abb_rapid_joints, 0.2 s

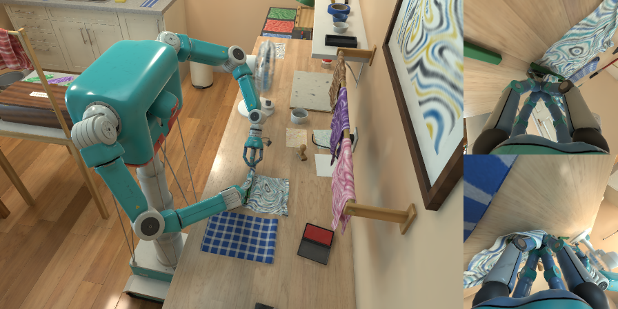R joints 26 24 -43 83 73 -60 -60, 407 -47 953, -1 71 -71, 0 71 71, 0, tips 0 -8 125, 6 0 126, 0 4 127, -7 0 128. L joints 57 46 -93 84 -57 27 17, 433 124 962, 2 -67 -74, 100 2 0, 0, tips 0 7 121, 8 0 121, 0 -6 119, -5 0 119. Torso joints 679. Base. Camera 582 -909 2011, -16 71 -69, 98 22 -1
T_ROB_R: MoveAbsJ [25.8,23.7,-42.6,83.4,72.6,-59.6,-59.7], vmax, fine, tool0;
T_ROB_R: g_MoveTo 0.0;
T_ROB_R: Set_thumb [0.0,-8.1,125.0];
T_ROB_R: Set_index [6.4,0.0,125.6];
T_ROB_R: Set_middle [0.0,4.2,126.9];
T_ROB_R: Set_ring [-6.5,0.0,127.9];
T_ROB_L: MoveAbsJ [57.4,45.9,-92.8,84.4,-57.2,26.8,17.4], vmax, fine, tool0;
T_ROB_L: g_MoveTo 0.0;
T_ROB_L: Set_thumb [0.0,6.9,120.7];
T_ROB_L: Set_index [7.8,0.0,120.7];
T_ROB_L: Set_middle [0.0,-6.2,119.4];
T_ROB_L: Set_ring [-5.4,0.0,119.4];
Set_torso [679.0];
Set_base [0.0,0.0,0.0];

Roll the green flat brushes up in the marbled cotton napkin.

T_ROB_R: Set_thumb [0.0,8.4,115.5];
T_ROB_R: Set_index [-15.5,0.0,111.7];
T_ROB_R: Set_middle [0.0,-19.8,112.5];
T_ROB_R: Set_ring [20.3,0.0,113.0];
T_ROB_L: MoveAbsJ [57.4,45.9,-92.8,84.3,-57.1,26.8,17.3], vmax, fine, tool0;
T_ROB_L: Set_thumb [0.0,0.3,116.7];
T_ROB_L: Set_index [-2.8,0.0,114.5];
T_ROB_L: Set_middle [0.0,2.7,114.2];
T_ROB_L: Set_ring [3.4,0.0,114.3];
Set_base [0.2,0.0,0.0];
